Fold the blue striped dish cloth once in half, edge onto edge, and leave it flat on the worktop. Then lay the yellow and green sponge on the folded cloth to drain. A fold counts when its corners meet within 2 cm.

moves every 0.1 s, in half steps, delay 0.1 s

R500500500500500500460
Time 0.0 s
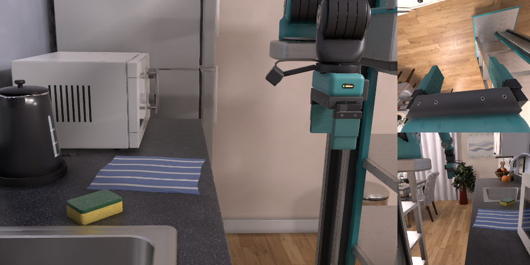C514 R556547419500600500494500600094e562437469

R496502509500500500460
R488508525500500500460
R474516548500502500465
R461524574
R454528591500502500500
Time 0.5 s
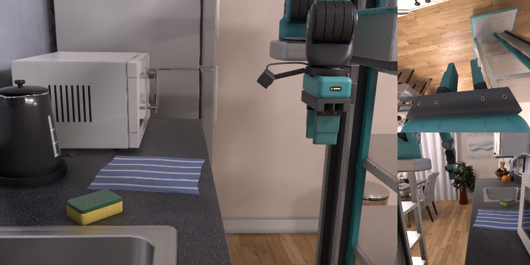C514 R552549426500600500494500600029e560436470

R450530600500504500500
R448532601
R450532600500502500500
R449532603500502500500
R449530599501504502500
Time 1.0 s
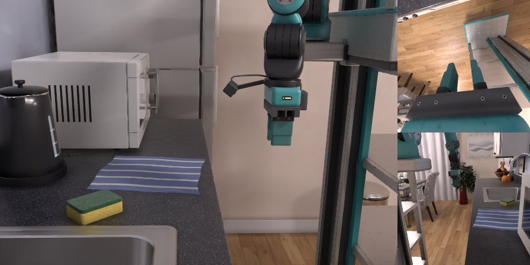C514 R539558452501600500497500600029e548433475

R448532601
R450532600500502500500
R450532600500502500500
R448532601500504500500
R449532603
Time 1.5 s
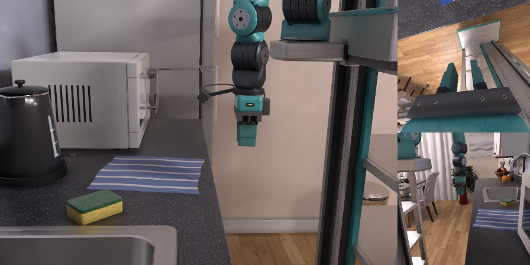C514 R525566479500600500499500600029e529437481

R450530600501504502500
R449530599
R448532601
R450532600502502499500
R450532600500504500500
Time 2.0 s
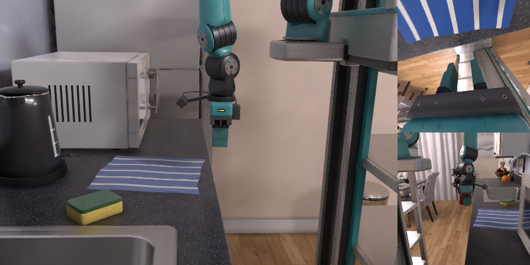C514 R511575506500600500502500600029e504446498

R450532600500504500500
R452530595
R459524579501502502500
R472516557501502502500
R485508531
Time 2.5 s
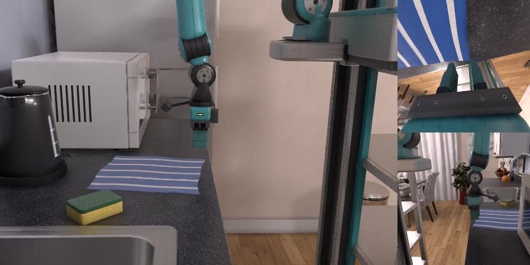C514 R499582530500600500504500600029e488455527

hold
R500500500
hold
hold
R502502499
R504512495
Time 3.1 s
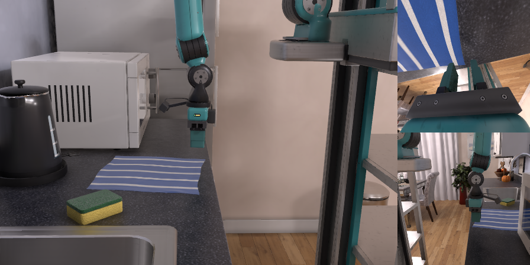C514 R498583533500600500505500600029e487456531

R506524490
R508534486500498500500
R509540488500496500500
R507536492
R503526496
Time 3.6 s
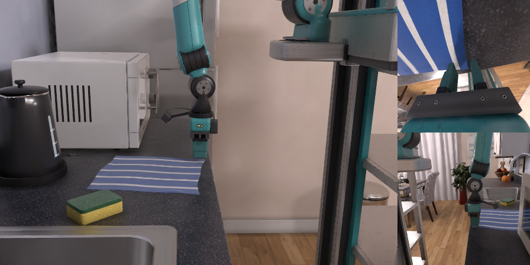C514 R500591530500600500503500600029e486463528

R501514497
R499504498500500500487
R499504494
R500502488500500500474
R500502484
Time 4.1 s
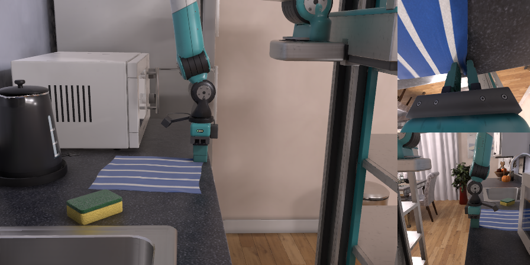C514 R500593529500600500503500600006e485466527

R499502485
R499502489
R499498494
R500486496
R500470496
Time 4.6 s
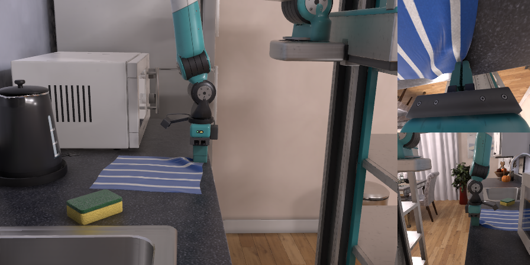C514 R500593526500600500503500600002e486466523

R500446491
R499430482
R500424463500502500500
R500428450
R499436436500502500500
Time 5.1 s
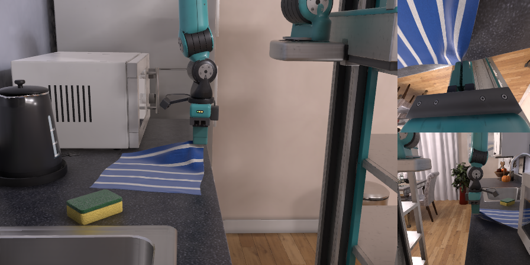C514 R500577520500600500504500600002e492451519

R498446426500504500500
R496464418
R498478417500502500500
R498488435499502498500
R498492455
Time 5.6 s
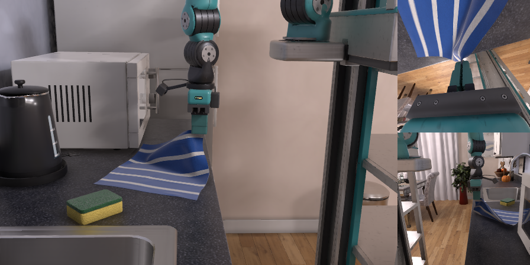C514 R499566500500600500506500600002e505438505

R499498478
hold
R500500500
hold
hold
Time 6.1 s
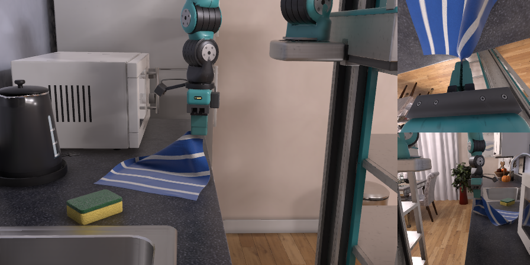C514 R499565496500600500506500600002e507438502

hold
R504500491500506500500
R511500478500514500500
R519502464501522502500
R523502458500526500500
R519504451500528500500
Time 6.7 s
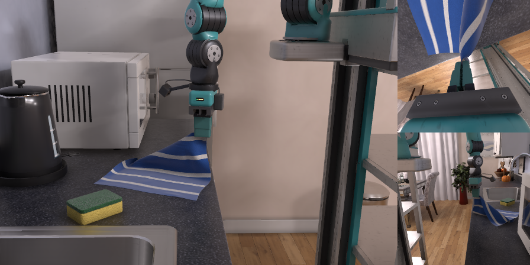C514 R502566491500600500518500598002e510438498

R514510447500526500500
R499524436500516500500
R485538431
R480550434
R482558442
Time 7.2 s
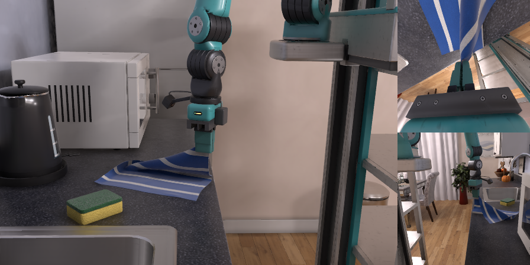C514 R502572475500600500533500595002e514444487

R483560452
R487554464
R490548474
R494540481
R494536485
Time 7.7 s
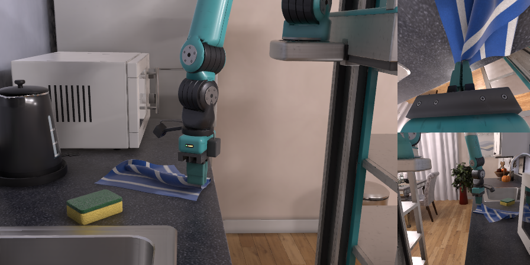C514 R499586464500600500533500595002e513460480

R496528489
R499516494
R501504497500500500516
R497496495
R496488493500500500514
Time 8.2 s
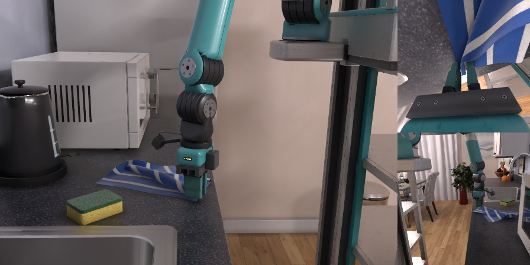C514 R498591462500600500532500595018e513466478

R497472495
R497456504500502500500
R488454532500514500500
R476464561500528500500
R466480584500540500500
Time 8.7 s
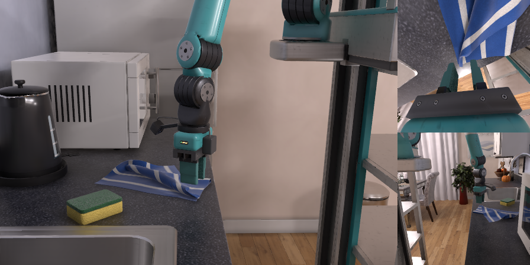C514 R496582466500600500539500592029e513459481

R462490596500546500500
R458496603500548500500
R457496605500550500500
R458496603500550500500
R459494604500550500500
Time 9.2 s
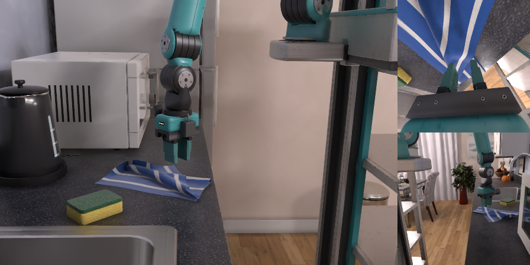C514 R485580492500600500574500567029e501454498

R461496599500546500500
R463496591500542500500
R470496571502532499500
R481496545502522499500
R492500518500510500500
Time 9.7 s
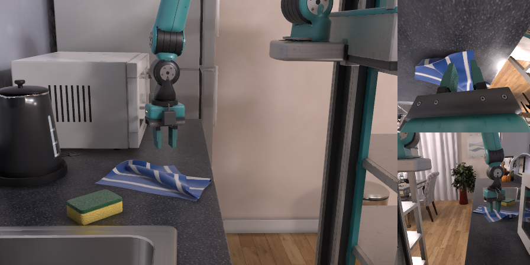C514 R476579515500600500594500535029e492452518

hold
R500500500
hold
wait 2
R505510497
R513522495
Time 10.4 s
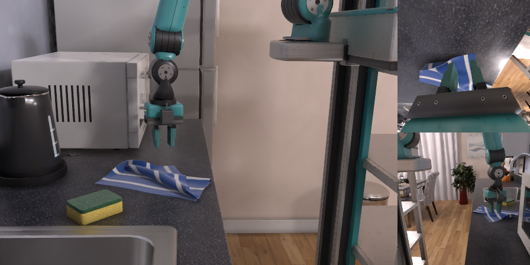C514 R475579516500600500595500533029e491452520

R520538491
R525548491
R520546491
R517538493
R509530495
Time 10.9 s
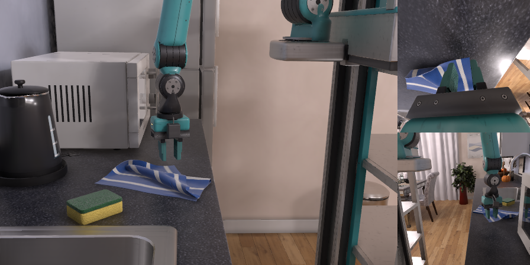C514 R480588514500600500595500533029e489461517

R504522498
R499512498
R497504499500500500487
R492502498
R489502497500500500478
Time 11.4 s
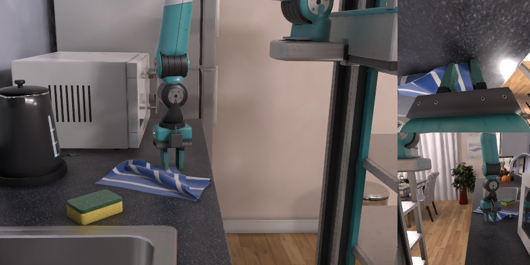C514 R481593513500600500594500533022e488465516

R486502496
R486502496
R489500497
R495498498
R490486499500498500500
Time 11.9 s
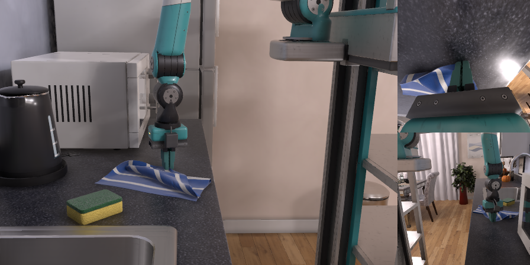C514 R478593512500600500594500533002e488466516

R482468496500494500500
R468450492500490500500
R459438488500486500500
R454438478500476500500
R452448467500468500500
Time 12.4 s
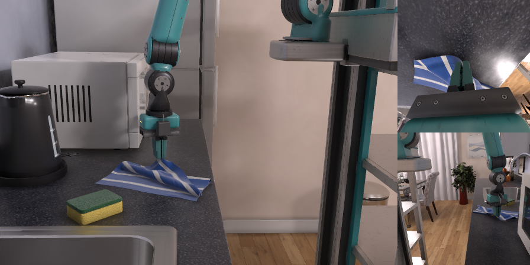C514 R472583511500600500592500539002e490457517

R449458462500466500500
R453470464502466499500
R457484464500466500500
R463492466500466500500
R471496472500472500500
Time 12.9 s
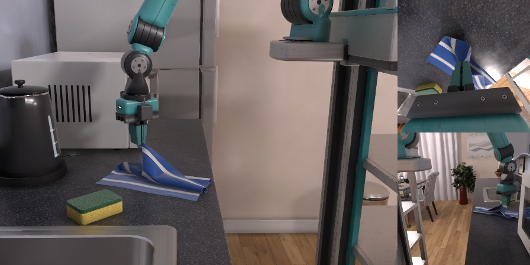C514 R459573501500600500576500565002e493454514

R480498481500482500500
R490498490500490500500
hold
hold
hold
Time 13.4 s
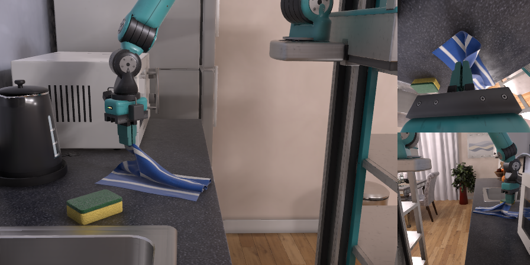C514 R455573497500600500565500576002e492456512

hold
R493504495500494500500
R483510486500488500500
R475516475500480500500
R467522468499472503500
R463530466499470503500
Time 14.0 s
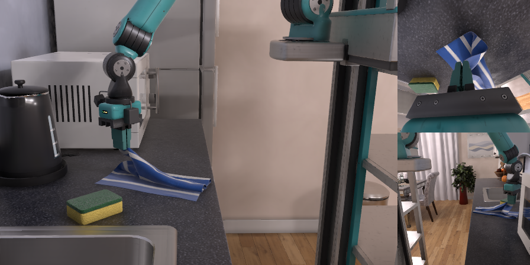C514 R451575493500600500556500583002e492460510

R466536466500472500500
R469542469500474500500
R474542473500480500500
R480538481500488500500
R485534485
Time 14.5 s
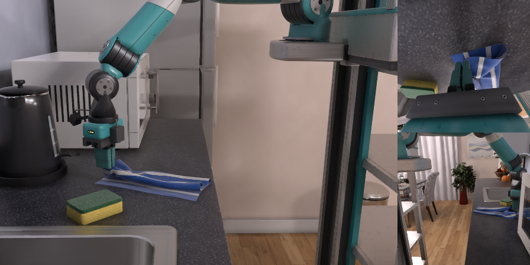C514 R442585485500600500536500593002e490475507

R490528490
R490522490
R494514494
R498504496498500501516
R497496495
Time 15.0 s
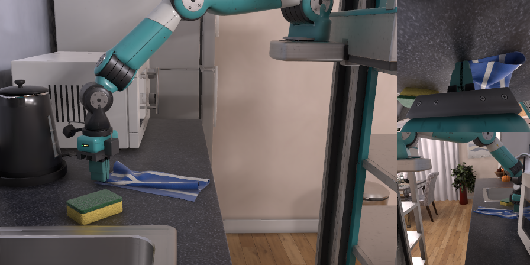C514 R440591483500600500535500594002e490486506

R496490493500500500523
R499476494
R499462498500500500521
R501448502
R503440505
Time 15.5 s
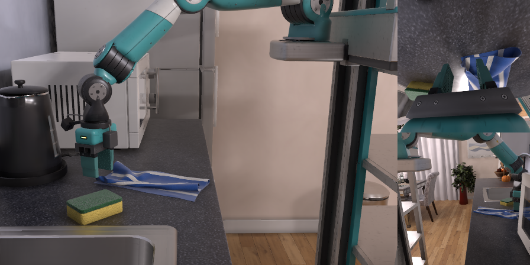C514 R440585482500600500535500594050e490482505

R503448505
R501466506
R502486504
hold
hold
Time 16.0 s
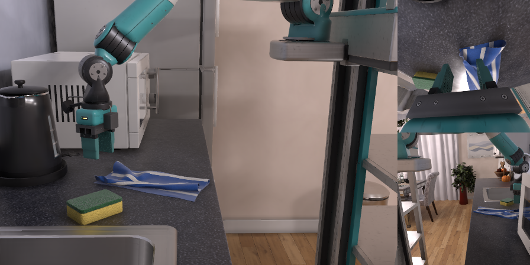C514 R440576483500600500535500594050e491471506

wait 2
R516502500500500500460
R537504500500500500460
R566506500500500500460
R590510501500502500480
R607512500
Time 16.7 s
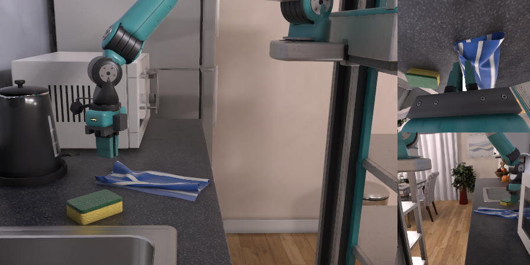C514 R448577483500600500535500594000e492466505

R614514499
R615514501
R615514501
R615514501
R610514501
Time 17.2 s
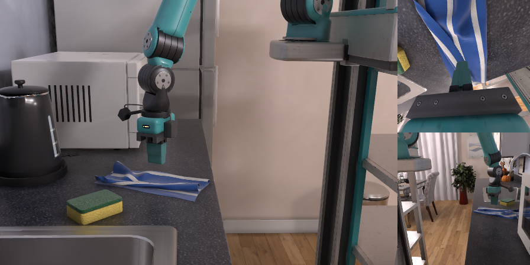C514 R477580483500600500536501593000e500457497

R603512501502502499500
R584512500
R546524500
R516538500
R501542502
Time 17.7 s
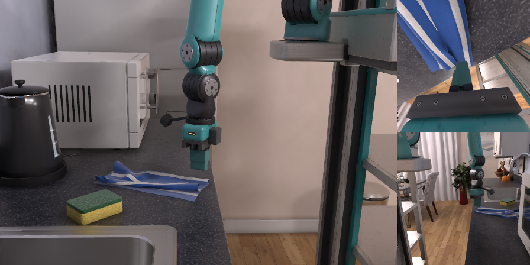C514 R500584484500600500537500593000e506457488

R499534498
R494520489
R489506476
R487500468
R486500462
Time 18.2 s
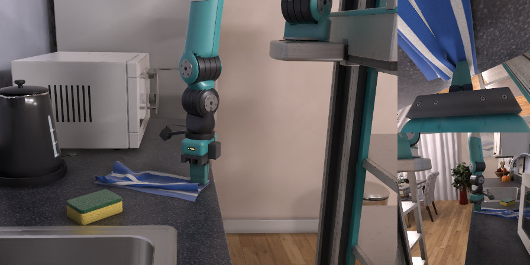C514 R500592481500600500537500593000e506464486

R485500460
R483498461
R484500463
R485500460
R485500460
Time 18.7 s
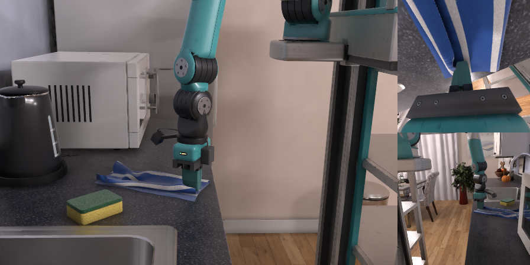C514 R496592471500600501537499593000e508465483

R485498460
R486500467
R487498473
R493484483
R499466494
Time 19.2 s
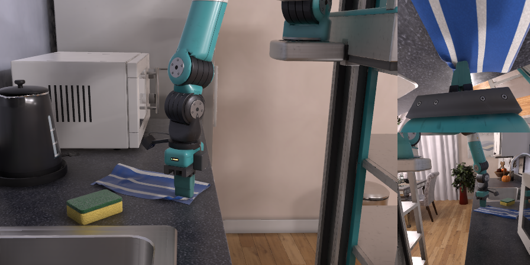C514 R492592462500600501537499593000e510468480

R505450509
R507440521
R512452530
R512474530
R508490519500500500500
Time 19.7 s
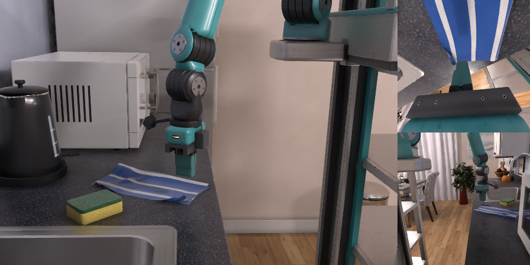C514 R493579464500600500537500593000e512456483

hold
hold
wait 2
R499512494498504501500
R498526488496508502500
R496540480496514502500
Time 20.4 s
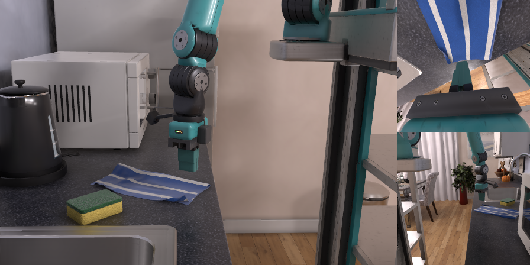C514 R494579466500600500538500593000e511455484

R496548477496516502500
R497544481496510502500
R499534489
R500528496
R502522499
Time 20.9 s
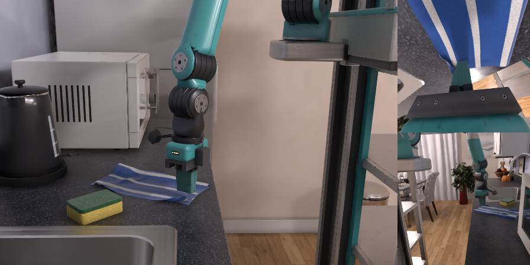C514 R493590462498600497546503589000e511465480

R500512500
R499504498500500500510
R497500495
R495500491500500500520
R494500489
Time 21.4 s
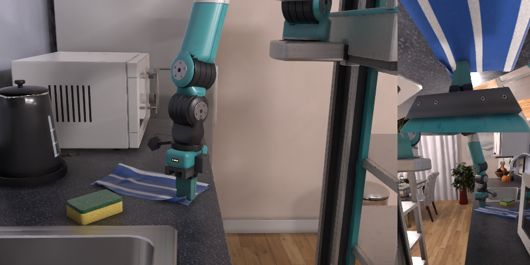C514 R493593461498600497546503589000e510468480

R494500489500500500530
R494500489
R495502491500500500521
R495502491
R496500493
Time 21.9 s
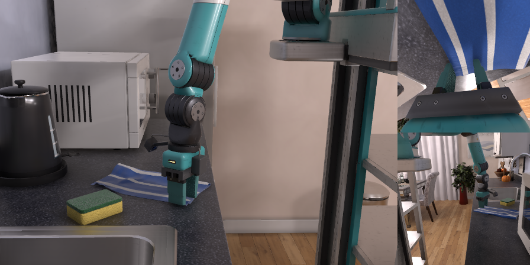C514 R491593458498600497546503589040e511469479

R497502495
R499500498
R498490501
R496476502502500499500
R496454505
